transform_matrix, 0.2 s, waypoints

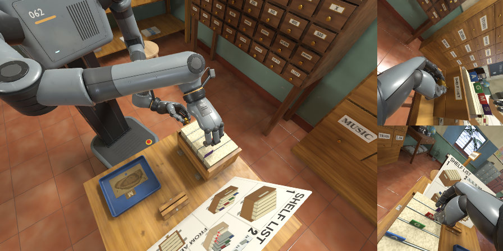R 665 68 176, 15 -3 -99, 93 -33 15, 15, tips 17 31 123, 25 61 125, 6 62 125, -14 58 121. L 501 128 60, 97 -26 -2, -23 -89 40, 13, tips 17 -34 123, 25 -64 125, 6 -64 124, -14 -59 121. Camera 792 -212 661, -35 45 -82, 77 64 2
right matrix: 0.330 0.932 0.148 0.665 0.944 -0.329 -0.031 0.068 0.020 0.150 -0.989 0.176; gripper: 0.015; thumb: 0.017 0.031 0.123; index: 0.025 0.061 0.125; middle: 0.006 0.062 0.125; ring: -0.014 0.058 0.121
left matrix: 0.120 -0.232 0.965 0.501 0.381 -0.887 -0.261 0.128 0.917 0.400 -0.018 0.060; gripper: 0.013; thumb: 0.017 -0.034 0.123; index: 0.025 -0.064 0.125; middle: 0.006 -0.064 0.124; ring: -0.014 -0.059 0.121

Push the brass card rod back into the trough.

right matrix: 0.331 0.932 0.147 0.673 0.943 -0.330 -0.031 0.054 0.019 0.149 -0.989 0.217; gripper: 0.019; thumb: 0.017 0.028 0.124; index: 0.025 0.064 0.125; middle: 0.006 0.064 0.125; ring: -0.014 0.065 0.121
left matrix: 0.123 -0.232 0.965 0.519 0.382 -0.886 -0.262 0.123 0.916 0.401 -0.020 0.060; gripper: 0.001; thumb: 0.022 -0.063 0.110; index: 0.023 -0.044 0.117; middle: 0.006 -0.054 0.120
